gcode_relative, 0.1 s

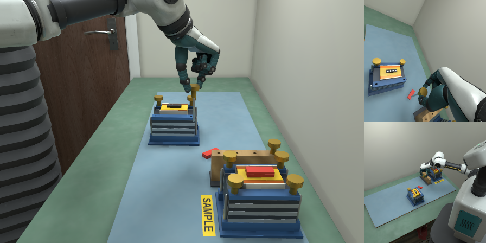R 442 -413 200, 0 0 -100, 97 25 0, 9, tips 15 30 124, 15 64 125, 7 45 63, -10 43 56, -22 41 51. Base. Camera 120 -961 398, 43 80 -41, 88 -47 -1

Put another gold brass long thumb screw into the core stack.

G91 G1 X-8.5 Y20.4 Z-0.3 A0.0 B0.0 C0.0 S0.0
